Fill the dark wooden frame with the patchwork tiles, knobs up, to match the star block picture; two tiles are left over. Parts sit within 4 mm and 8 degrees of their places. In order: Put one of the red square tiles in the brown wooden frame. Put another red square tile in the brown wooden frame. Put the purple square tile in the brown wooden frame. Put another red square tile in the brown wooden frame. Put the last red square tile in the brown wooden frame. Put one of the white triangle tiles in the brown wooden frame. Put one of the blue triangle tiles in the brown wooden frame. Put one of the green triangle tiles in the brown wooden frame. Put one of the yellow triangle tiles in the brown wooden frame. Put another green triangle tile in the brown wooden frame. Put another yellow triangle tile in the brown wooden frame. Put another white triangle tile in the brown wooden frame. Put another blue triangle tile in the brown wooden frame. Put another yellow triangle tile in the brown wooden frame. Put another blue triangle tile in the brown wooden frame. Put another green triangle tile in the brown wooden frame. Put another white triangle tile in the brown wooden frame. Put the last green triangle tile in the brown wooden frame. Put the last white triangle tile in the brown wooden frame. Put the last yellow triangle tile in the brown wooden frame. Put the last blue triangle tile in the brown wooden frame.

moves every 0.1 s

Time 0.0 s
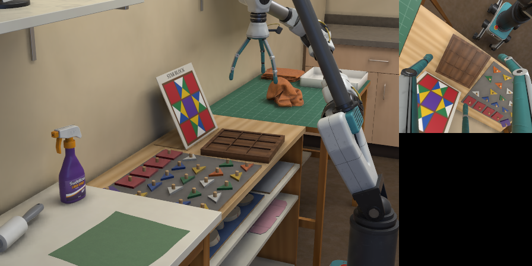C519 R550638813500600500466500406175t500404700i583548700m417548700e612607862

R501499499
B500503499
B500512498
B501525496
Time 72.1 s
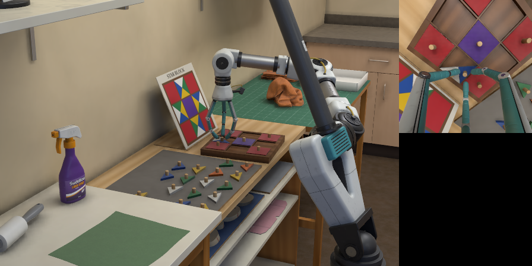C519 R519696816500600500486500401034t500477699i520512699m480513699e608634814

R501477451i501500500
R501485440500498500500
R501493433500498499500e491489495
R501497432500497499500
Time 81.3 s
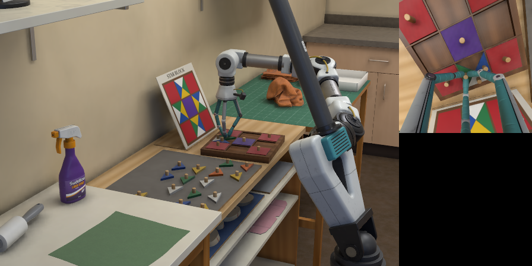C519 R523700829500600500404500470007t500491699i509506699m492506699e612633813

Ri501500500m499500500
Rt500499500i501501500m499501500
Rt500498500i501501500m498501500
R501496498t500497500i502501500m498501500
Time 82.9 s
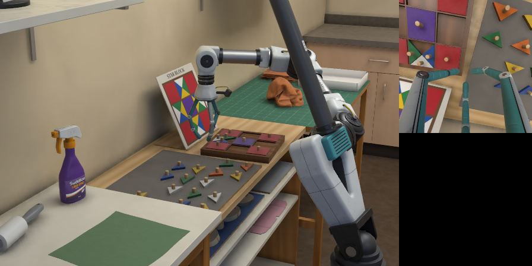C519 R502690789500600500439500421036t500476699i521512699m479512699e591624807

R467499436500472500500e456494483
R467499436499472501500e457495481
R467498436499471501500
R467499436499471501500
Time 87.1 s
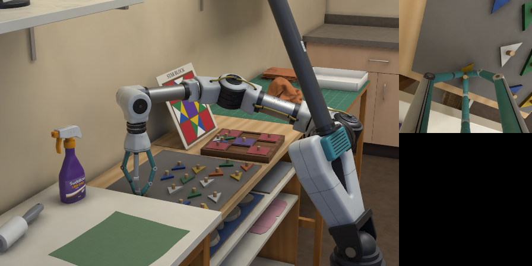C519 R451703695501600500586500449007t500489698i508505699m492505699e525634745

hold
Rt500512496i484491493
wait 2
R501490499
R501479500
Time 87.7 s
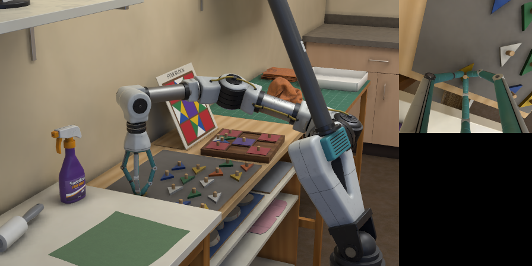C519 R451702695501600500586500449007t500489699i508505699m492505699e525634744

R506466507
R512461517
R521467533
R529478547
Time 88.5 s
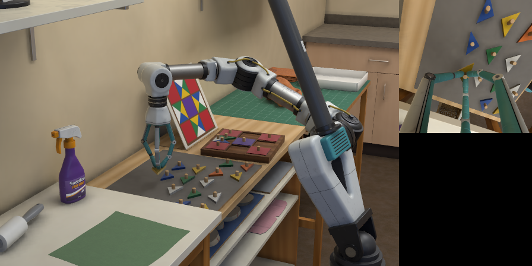C519 R467689720500600500586501449007t500489699i508505699m492505699e539624768

R538499559
R537499559
R537499559
R537499558500501499500
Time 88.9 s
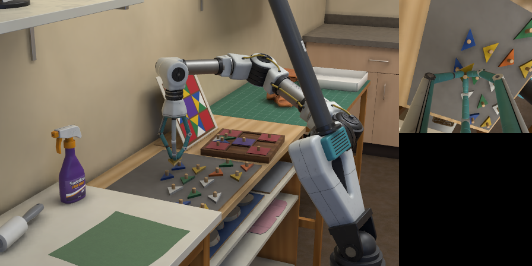C519 R479689740500600500586500449007t500489699i508505699m492505699e553625786

R538499558
R537499558e546506536
R537499559
R537499559
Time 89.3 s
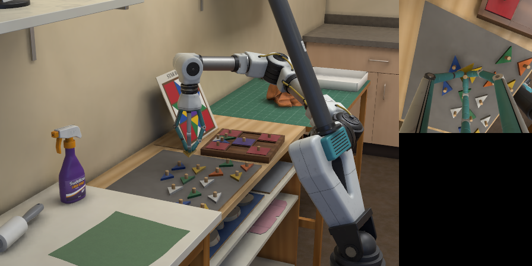C519 R491689760500600500586500448007t500489699i508505699m492505699e568627798

R537499559
R537499559
R537499558
R538498558e547511519
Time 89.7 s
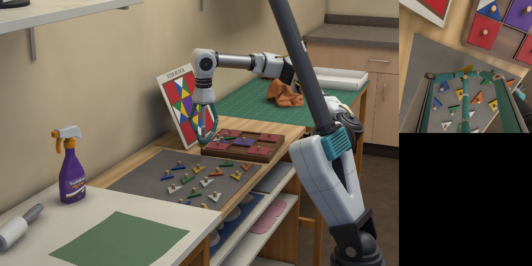C519 R503689780500600499586500448007t500489699i508505699m492505699e584630807

R537499558e545511516
R537498558e545509513
R537499558
R537499559501501500500
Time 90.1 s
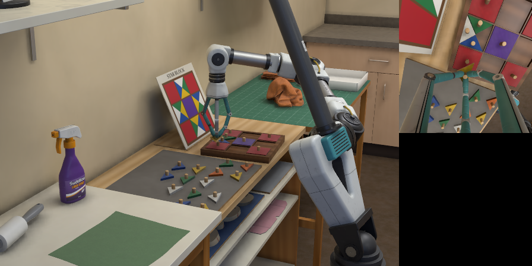C519 R515690800500600499586500448007t500489699i508505699m492505699e600633812

R537501559
R536504556
R529512545
R521518532
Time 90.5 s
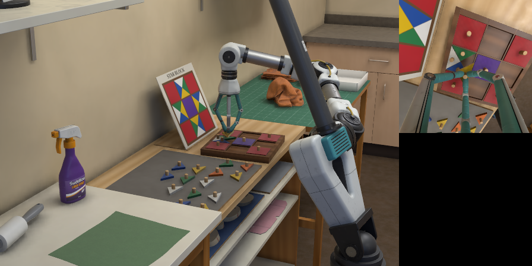C519 R526692818500600500585500447007t500489699i508505699m492505699e612638815

R511519517
R505515507
R501509500
hold
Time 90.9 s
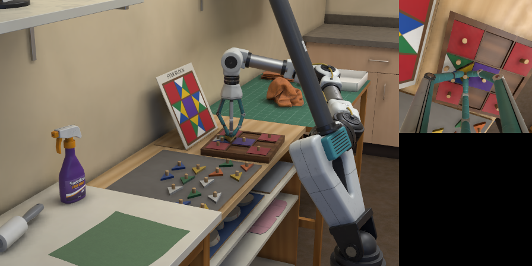C519 R528697821500600500585500448007t500489699i508505699m492505699e615641816

R500500498
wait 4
R500498498
hold
hold
R500498499500499500500
R500499500500498500500
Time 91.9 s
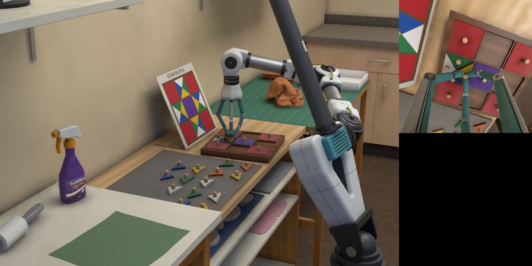C519 R527697821500600500585500448007t500489699i508505699m492505699e615641816

R499503500
R500507499
R500507499
R501506499e501500500
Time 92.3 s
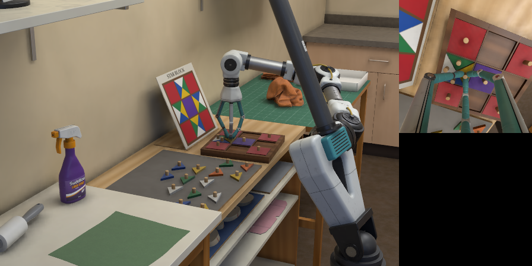C519 R527699821500600500586500449007t500489699i508505699m492505699e615642816

hold
hold
R500499498
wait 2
Rt500506498i492495497m508495497
Rt500501500i499500500m500500501
Rt500499500i501500500m499500500
Rt500498500i501501500m499501500
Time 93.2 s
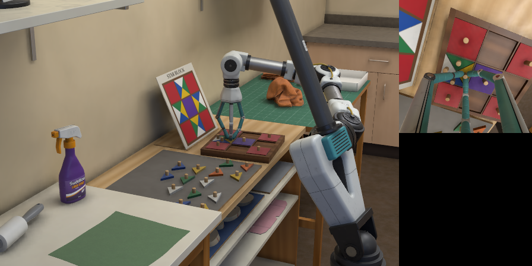C519 R527700821500600500586500449009t500489699i509505699m491506700e615641816

Rt500498499i502501499m498501499
R500496499t500497500i502501500m498501500
R500488499t500491500i508505500m491505500
R499479496t500490501i510506501m490506501
R494473485m491505500
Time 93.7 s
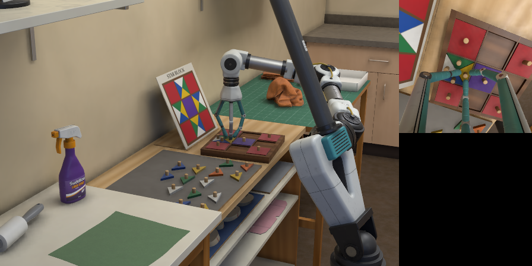C519 R527698821500600500586500449027t500479699i517510699m483510699e615640815

R488472470
R481478456t500499500
R477485446
R475492441e471489495
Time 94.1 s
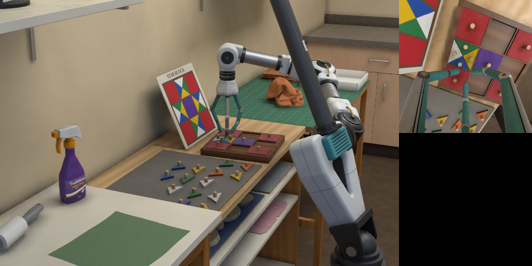C519 R522690809500600500586500449035t500476699i521512699m479512699e609636814

R474497439
R473498438
R474499438
R474499438
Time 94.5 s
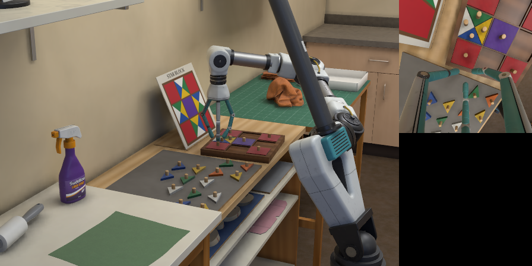C519 R513690790500600501586500449035t500476699i521512699m479512699e598632812

R474499439e460490487
R474499439
R474498439
R474499438
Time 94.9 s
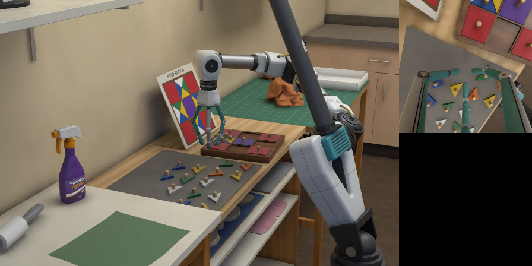C519 R505690770501600501586500449035t500476699i521512699m479512699e584628807

R474499438
R474499439e455493475
R474499439e457492473
R474502439e458493471
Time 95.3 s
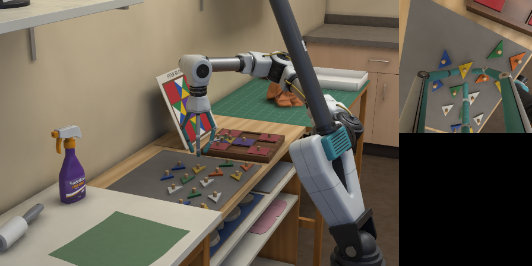C519 R496690750501600500586500449035t500476699i521512699m479512699e570625798

R475506440
R478513450
R484518461
R491519477
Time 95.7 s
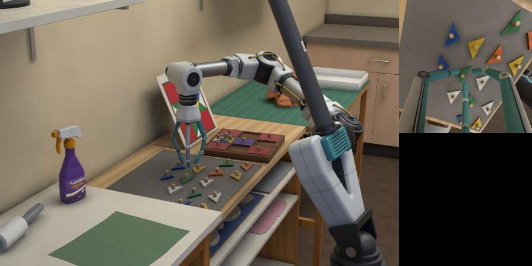C519 R488693733501600500586500449035t500476699i521512699m479512699e557624789

R496516489
R499509496
hold
hold
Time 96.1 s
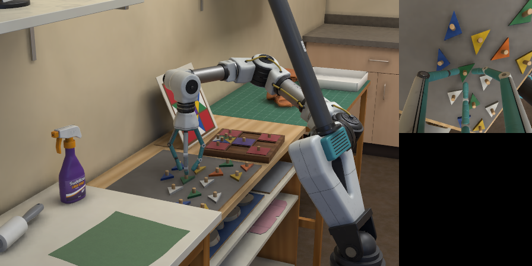C519 R487698730500600500586500449035t500476699i521512699m479512699e555626788

hold
hold
hold
R499506498t500502500i498498500m502499500
R499512498t500508500i493496500m506496500
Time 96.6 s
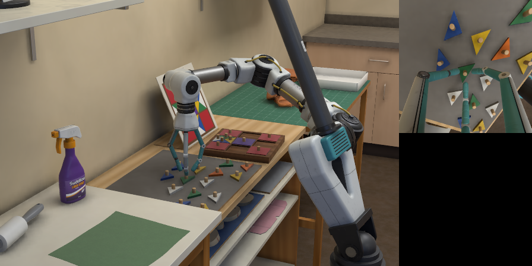C519 R487698730500600500586500449035t500476699i520512699m479512699e555626788

R499515498t500511500i490494500m510494500
R499513498t500511500i490494500m510494500
Rt500502499i497498499m503498499
Rt500507498i491495497m508495497
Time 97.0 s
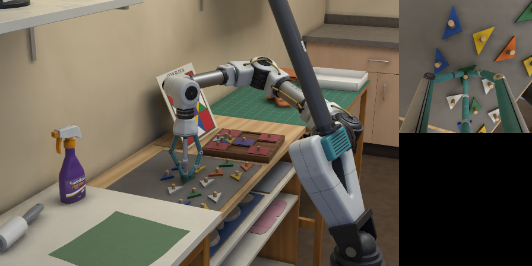C519 R487703730500600500586500449012t500487699i510506699m489506699e554629789

Rt500502500i498499500m502499500
Rt500504500i494497499m505497499
Rt500508497i489493495m511494496
Rt500512495i483490492m516491493
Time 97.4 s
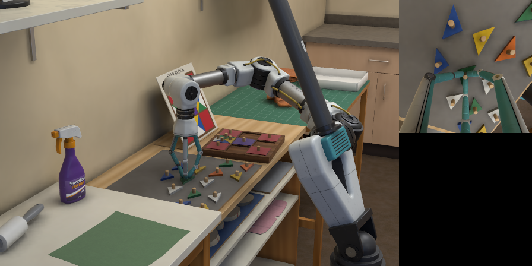C519 R487703730500600500586500449007t500490699i508505699m491505699e554629789

R500500499i484491493m516491493
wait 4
R500500499
hold
hold
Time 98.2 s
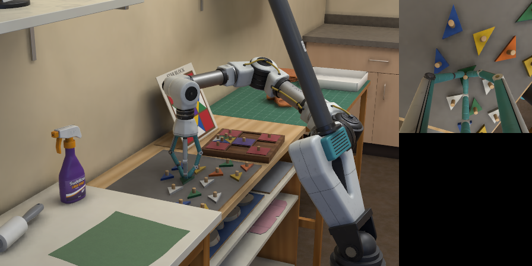C519 R487703730500600500586500449007t500490698i508505698m491505698e554629789

R501490499
R501480501
R506467507
R512461517
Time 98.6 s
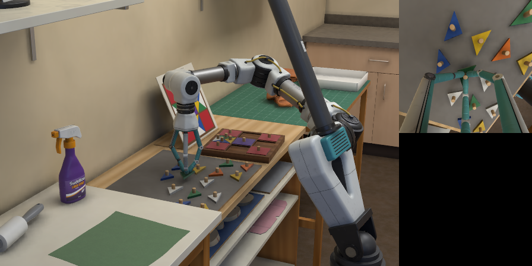C519 R487697731500600500586500449007t500490698i508505698m491505698e555627789

R522467532e531489519
R530477544500499500500
R535488553500498500500
R537494556500497500500
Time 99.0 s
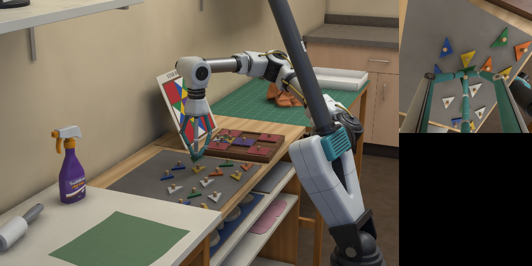C519 R497690746500600500587500450007t500490698i508505698m491505698e567624796

R537498557500496499500
R538499557501496499500e553513529
R538499557501496499500e553512525
R538499557501496499500
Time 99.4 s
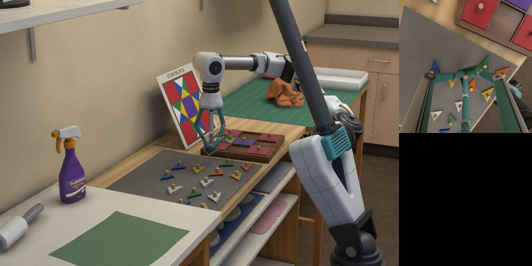C519 R509689765500600500589500454007t500490698i508505698m491505698e584628807

R538498556501496500500
R537499557500496499500
R538499557500496500500
R538499557500496499500e550517511
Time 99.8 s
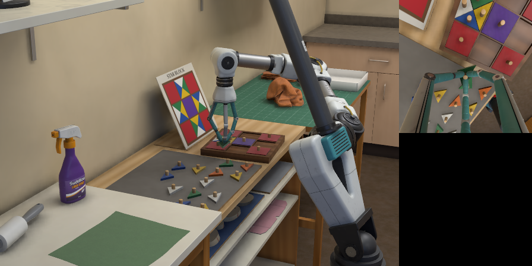C519 R520689782500600500591500458007t500490698i508505698m491505698e602633813

R538499557501496500500e547516508
R538498557501496499500e545515505
R537498556501497500500e543514503
R538498556501497500500
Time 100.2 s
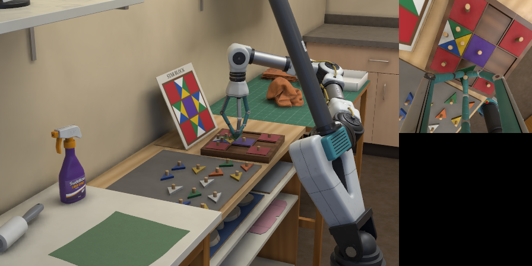C519 R533689804500600500592500462007t500490698i508505698m491505698e618638815

R538500557501496500500t500510497i484492493m516491493
R538500557501496499500
R537501557
R536503554501498499500
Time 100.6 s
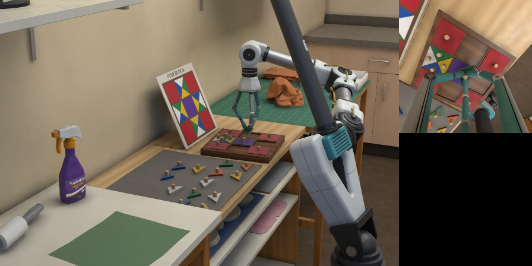C519 R546690823500600500594500466007t500490698i508505698m491505698e630643815

R530511544
R522518531
R512520516501499500500
R505516506
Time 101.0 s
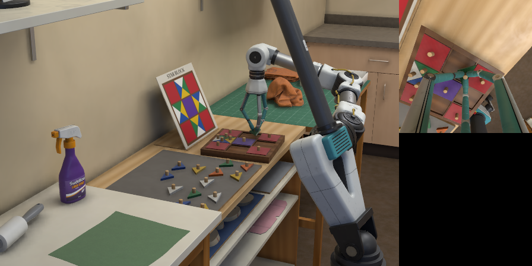C519 R553696833500600500594500467007t500490698i508505698m491505698e636647814

R501509501
R500503499
hold
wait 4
R500497498
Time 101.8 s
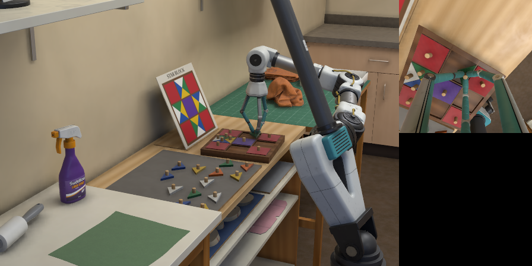C519 R553698834500600500594500467007t500490698i508505698m491505698e637648814

hold
hold
R500498498500501500500
R500499498
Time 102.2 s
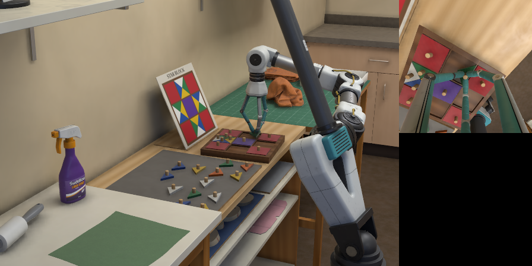C519 R553697834500600500594500467007t500490698i508505698m491505698e637648814

R500503498
R501507498500501500500
R502507498
R503504498
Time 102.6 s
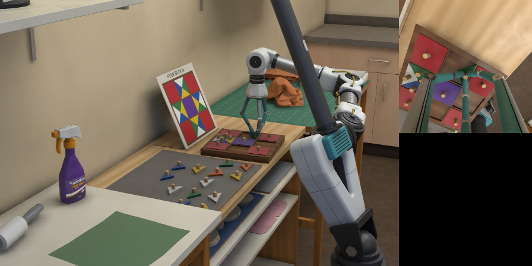C519 R553700833500600500594500466007t500490698i508505698m491505698e637649814

R503501498
R502501498
Ri484493494
hold
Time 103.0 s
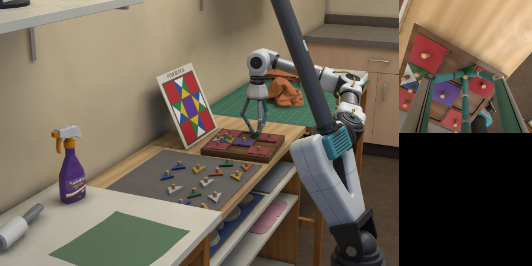C519 R553700833500600500594500466007t500490698i508504698m491505698e638649814

hold
Rt500508497i488495495m512493495
Rt500503499i496498499m504498499
Rt500499500i501500500m499500500
Rt500499500i501501500m499501500
R501499499t500499500i501501500m498501500
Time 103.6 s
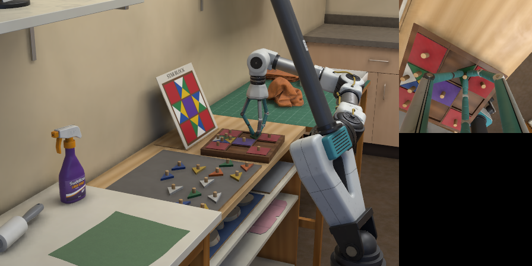C519 R553700833500600500594500466010t500488699i509505699m490505698e638649814

R500497499t500498500i502502500m498502500
R500488499t500495500i506504500m495503500
R498479496t500488500i511506500m491506500e496491500
R491472486t500490501i509506501m492505501
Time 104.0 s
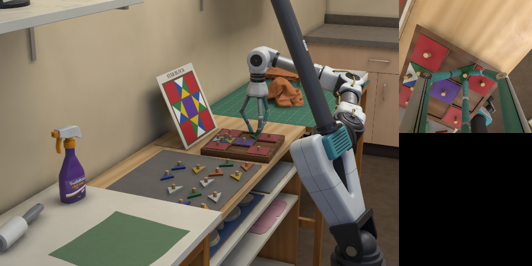C519 R553698833500600500594500466023t500482699i515508699m485509698e637649814

R483471473i506504501
R473478460
R467486451
R464493447i501500500m499500500e469487503
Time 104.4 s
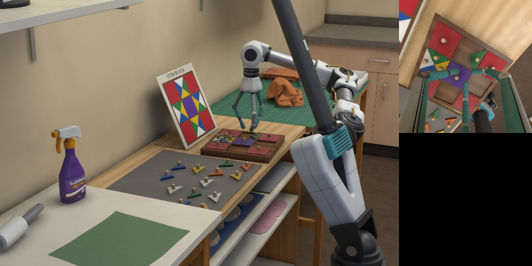C519 R545690821500600501594500465035t500475700i520512700m480512699e631644815

R463496445e466488502
R463498445e465488501
R463498444e464489500
R463498444e461486498
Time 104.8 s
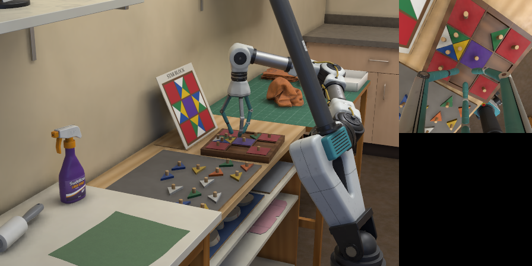C519 R532690803500600501594500466036t500475700i521512700m479512699e619639815

R463499444
R463499445
R463499445
R463498445
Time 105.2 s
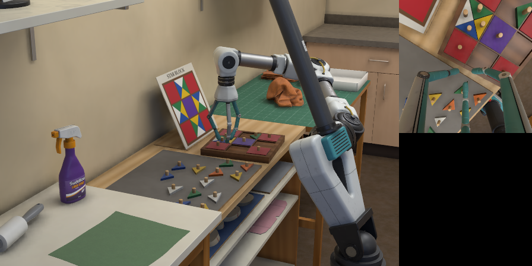C519 R522690787501600501594500465036t500475700i521512700m479512699e604634813

R463499445e453488488
R463499445
R463499445
R463502445
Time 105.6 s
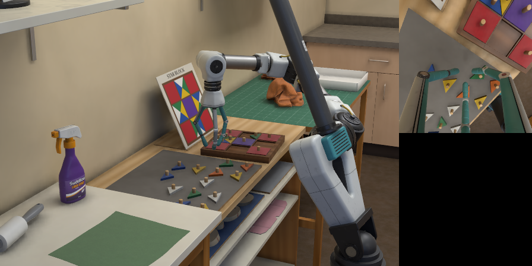C519 R509690770501600501594500465036t500475700i521512700m479512699e588629808

R464506447
R470513454
R477519464e469504487
R486519479
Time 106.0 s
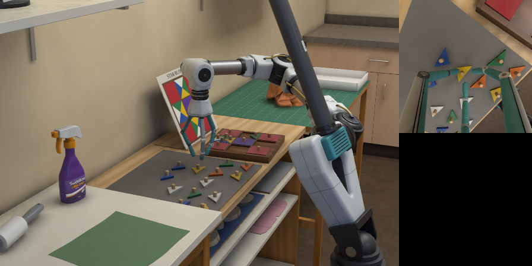C519 R499693754501600501594499466036t500475700i521512700m479512699e573629802

R494516489
hold
R501504498
hold
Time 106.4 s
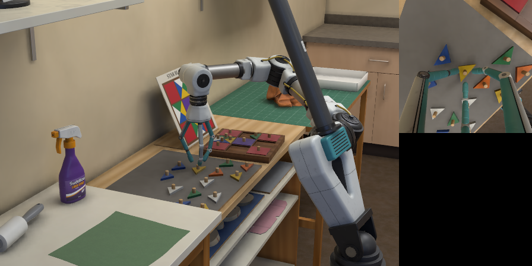C519 R497698752500600500594500466036t500475700i521512700m479512699e571629801

hold
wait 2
R499505499t500506500i495497500m505498500
R499511499500499500500t500512500i490494500m510495500
R499514500t500513500i489494500m510494500
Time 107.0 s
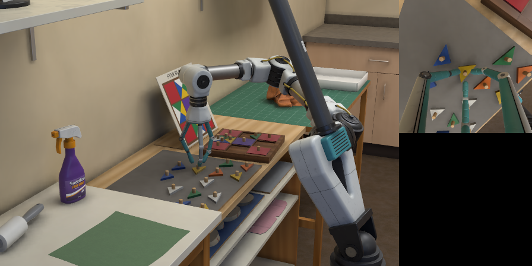C519 R497699752500600500594500466026t500481700i517510700m483510700e570630801

R499512500t500502499i498499499m502499499
R500507499t500506498i492496497m507496498
Rt500503500i498499500m502499500
Rt500503501
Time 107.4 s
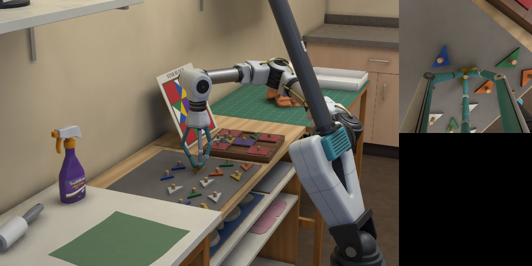C519 R496703752500600500594500466011t500488699i510506698m489506698e570632802

Rt500499500i499500500m501499500
Rt500505497i492495496m508495496
Rt500511495i486492493m514492494
Rt500512495i485491493m515492493
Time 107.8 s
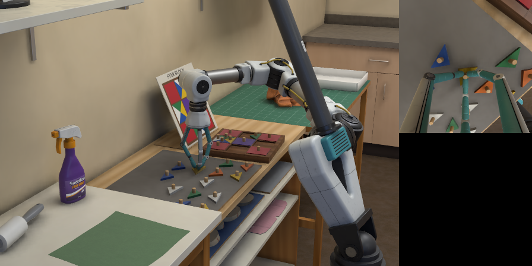C519 R497703752500600500594500466008t500489698i508505698m491505698e570632802

Ri486492494m514493494
hold
Rm513492495
R500494499i487491494
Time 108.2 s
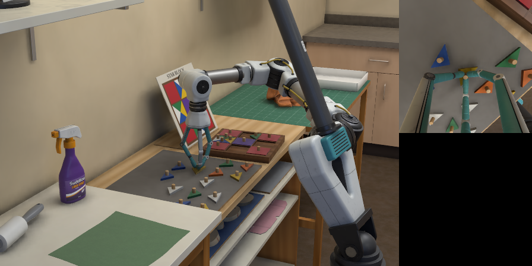C519 R497703752500600500594500466007t500490698i508505698m491505698e570632802

R500484499
R503473503
R508463511
R517463525500504500500
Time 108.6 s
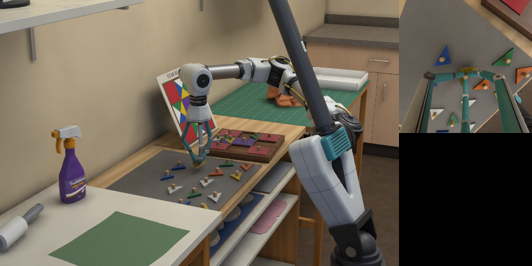C519 R497697753500600500594500466007t500490698i508505698m491505698e572630802

R526471540500511500500e540495516
R534483551500520500500e549500520
R537492558500529500500e555504521
R538497560500536500500
